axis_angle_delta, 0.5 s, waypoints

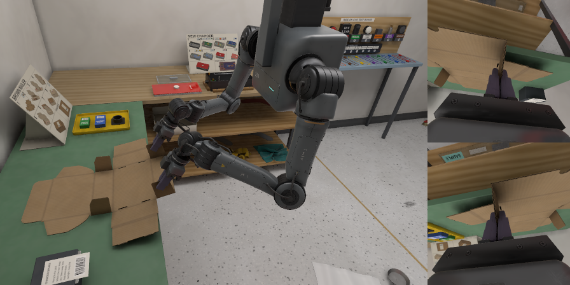R 502 -119 916, 53 0 -85, 0 100 0, 7. L 501 124 917, 53 0 -85, 0 100 0, 7. Base. Camera 547 899 1632, -24 -79 -56, -96 26 5

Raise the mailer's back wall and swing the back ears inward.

right position: 0.1 0.0 0.0; rotation: 0.19 0.28 -0.94 0.2; gripper: 3.5
left position: 0.0 0.0 0.0; rotation: -0.74 0.56 -0.37 0.1; gripper: 3.4
base: 0.0 0.0 0.0
